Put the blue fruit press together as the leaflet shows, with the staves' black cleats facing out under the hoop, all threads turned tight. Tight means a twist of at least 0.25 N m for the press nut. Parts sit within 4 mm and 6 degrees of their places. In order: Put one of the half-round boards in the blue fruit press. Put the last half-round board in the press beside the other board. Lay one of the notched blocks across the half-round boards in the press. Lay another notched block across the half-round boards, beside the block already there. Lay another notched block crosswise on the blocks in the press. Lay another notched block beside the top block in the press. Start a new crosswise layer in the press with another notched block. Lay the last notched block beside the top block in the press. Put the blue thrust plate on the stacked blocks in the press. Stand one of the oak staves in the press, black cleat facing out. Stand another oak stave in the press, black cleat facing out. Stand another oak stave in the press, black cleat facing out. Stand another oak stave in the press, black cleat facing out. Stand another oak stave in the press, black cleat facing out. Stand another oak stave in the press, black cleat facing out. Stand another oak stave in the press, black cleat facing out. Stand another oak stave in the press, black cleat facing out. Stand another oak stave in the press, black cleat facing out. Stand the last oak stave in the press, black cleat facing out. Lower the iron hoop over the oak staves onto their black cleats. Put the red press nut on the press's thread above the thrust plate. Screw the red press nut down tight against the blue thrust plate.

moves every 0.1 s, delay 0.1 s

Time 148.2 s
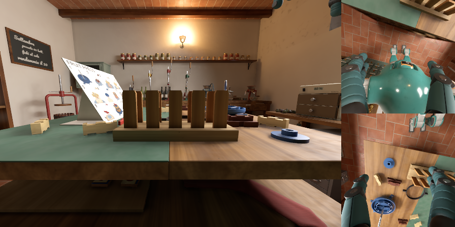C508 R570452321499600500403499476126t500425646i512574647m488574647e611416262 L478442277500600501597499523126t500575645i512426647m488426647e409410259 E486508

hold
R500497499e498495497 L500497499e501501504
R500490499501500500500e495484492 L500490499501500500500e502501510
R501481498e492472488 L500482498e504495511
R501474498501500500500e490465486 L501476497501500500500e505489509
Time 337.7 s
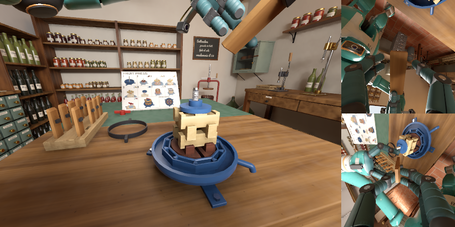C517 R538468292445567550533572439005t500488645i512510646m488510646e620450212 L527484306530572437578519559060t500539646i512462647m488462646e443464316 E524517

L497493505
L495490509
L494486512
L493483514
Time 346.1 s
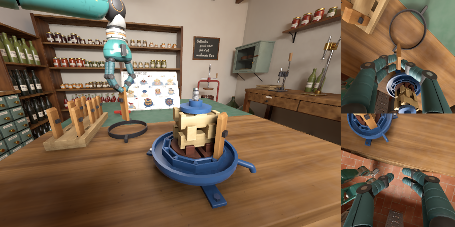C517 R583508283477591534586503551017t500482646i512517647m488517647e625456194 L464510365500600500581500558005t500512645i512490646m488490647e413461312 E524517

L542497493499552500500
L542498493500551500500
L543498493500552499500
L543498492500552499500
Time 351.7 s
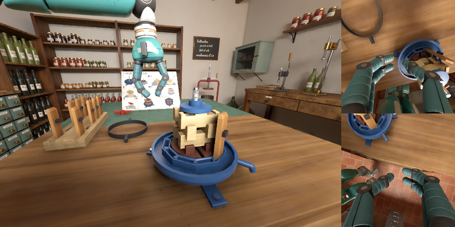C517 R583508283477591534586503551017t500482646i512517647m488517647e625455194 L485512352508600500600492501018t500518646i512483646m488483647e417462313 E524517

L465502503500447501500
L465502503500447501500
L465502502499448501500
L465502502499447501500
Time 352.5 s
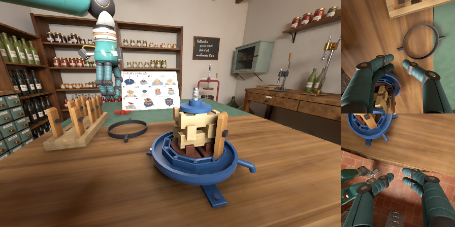C517 R583508283477591534586503551017t500482646i512517647m488517647e625455194 L452514355500600506489494599018t500518646i512483646m488483647e394457302 E524517

L465502503499447500500e487497490
L465503503500448500500e487497490
L466501503500448500500
L466502503500449500500
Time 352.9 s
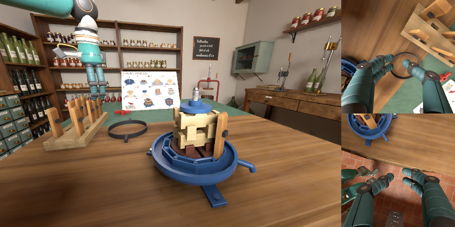C517 R583508283477591534586503551017t500482646i512517647m488517647e625455194 L439515357497600503428495569018t500518646i512483646m488483647e390456299 E524517

L467501503500452500500
L472502502500458500500
L478502502500466500500
L485501501500476500500
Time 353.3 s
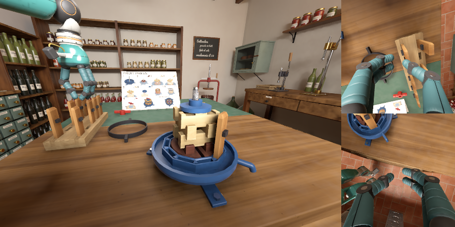C517 R583508283477591534586503551017t500482646i512517647m488517647e625455194 L425516358496600500400496505018t500518646i512483646m488483647e385456295 E524517

L490500501500485500500
L495500501500492500500
L498500500
hold
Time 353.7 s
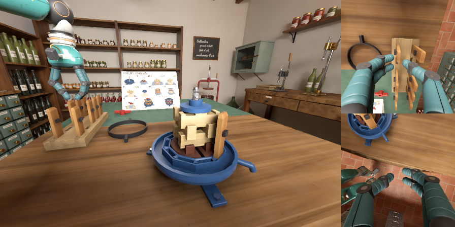C517 R583508283477591534586503551017t500482646i512517647m488517647e625455194 L420516358497600499402497479018t500518646i512483646m488483647e384456294 E524517

hold
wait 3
L500504501
L499510502
L499518501
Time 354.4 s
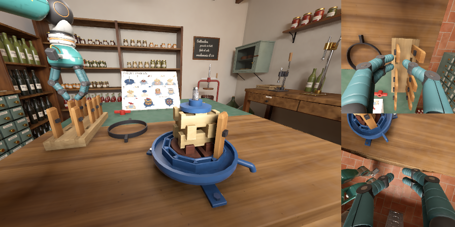C517 R583508283477591534586503551017t500482646i512517647m488517647e625455194 L420517358497600499402497479018t500518646i512483646m488483647e384456294 E524517

L500522500
L500519500501500500500
L500512500
L500506500
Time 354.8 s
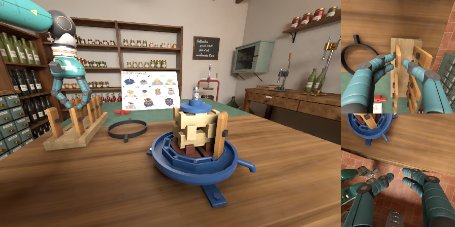C517 R583508283477591534586503551017t500482646i512517647m488517647e625455194 L420525359497600500402497479018t500518646i512483646m488483647e384458294 E524517

hold
hold
L500500500
Lt500495500i500503500m500504500
Li500504500m500505500
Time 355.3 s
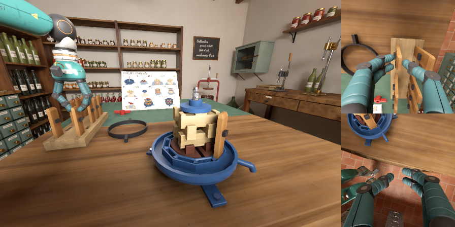C517 R583508283477591534586503551017t500482646i512517647m488517647e625455194 L420526359497600500402497479017t500518646i512483646m488483647e384459294 E524517

L500501500t500494500i500504500m500505500
Lt500494500i500504500m500505500
Lt500494500i500504500m500505500
Lt500500499i500502500m500500499
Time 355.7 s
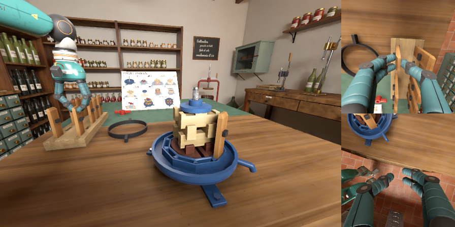C517 R583508283477591534586503551017t500482646i512517647m488517647e625455194 L420527359497600500402497479007t500512646i512487647m488488647e384459294 E524517

L500499500t500494497i500504499m500505498
L500492500t500488494i500508497m500509496
L500484500t500484492i500511495m500512495
L501478500500501500500t500485493m500512495
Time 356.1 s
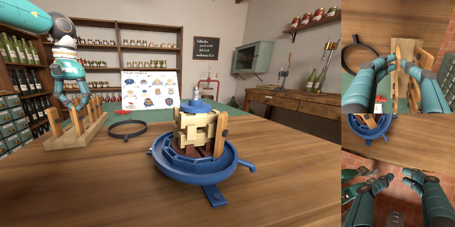C517 R583508283477591534586503551017t500482646i512517647m488517647e625455194 L420524359497600500402497479005t500511645i512488647m488489647e384458294 E524517

L504477499500506500500t500485493i500511495
L516480499499523499500m500513495
L527486499499540499500e510496508
L534492499500549499500e512497510
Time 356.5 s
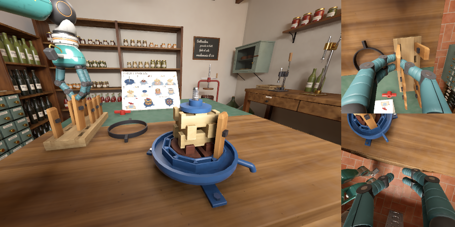C517 R583508283477591534586503551017t500482646i512517647m488517647e625455194 L424515358498600500400498502005t500510645i512488646m488489646e384456294 E524517

L536495499500552499500
R500500500 L536498498499553500500
L535497498499552499500
L535497499499552499500
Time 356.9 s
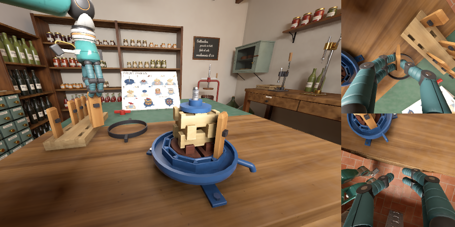C517 R583508283477591534586503551017t500482646i512517647m488517647e625455194 L442513357499600501438498578005t500510645i512488646m488489647e392457300 E524517

L536497499500553499500
L536498499500554499500
L536498499499554500500
L535498499499553500500e524501513
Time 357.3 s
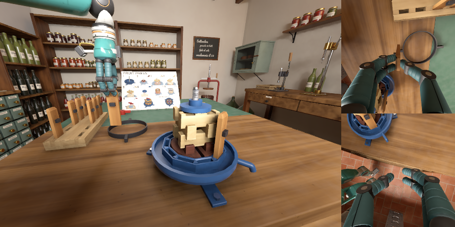C517 R583508283477591534586503551017t500482646i512517647m488517647e625455194 L455512357500600501503499600005t500510645i512488646m488489647e398458305 E524517

L536498499499553499500e525500512
L535498499499552499500
L536498498500553500500
L536499498500553500500
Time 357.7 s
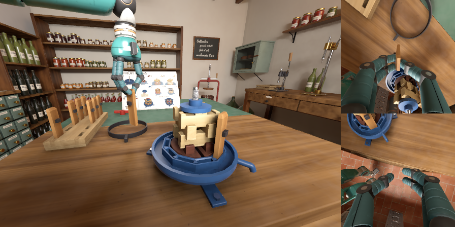C517 R583508283477591534586503551017t500482646i512517647m488517647e625455194 L471511356501600500574500568005t500510645i512488646m488489647e409459310 E524517

L536498499500553500500
L535498499500553500500
L535498499500553500500
L536499498500553500500
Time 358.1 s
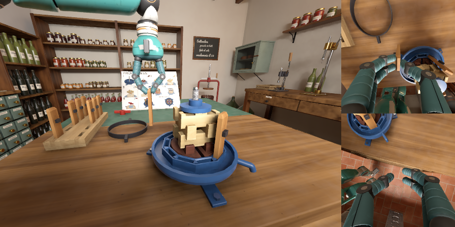C517 R583508283477591534586503551017t500482646i512517647m488517647e625455194 L487510355500600500600500494005t500510645i512488646m488489647e422461315 E524517

L536499498500553500500
L535499498500552500500
L533499498500549500500
L528500498500542499500
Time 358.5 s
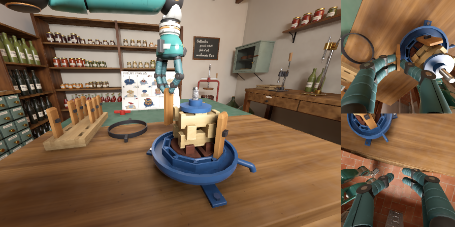C517 R583508283477591534586503551017t500482646i512517647m488517647e625455194 L502510354499600501566501425005t500510645i512488646m488489647e437462316 E524517

L523501498500535499500
L517501499501524500500
L511501500501516500500
L505500500500508500500
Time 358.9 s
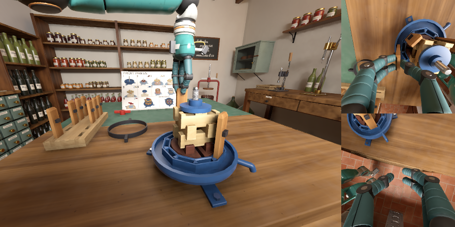C517 R583508283477591534586503551017t500482646i512517647m488517647e625455194 L512510354499600502526502404005t500510645i512488646m488489647e446462316 E524517

hold
L500500499500501500500
Lt500486494i500511495
hold
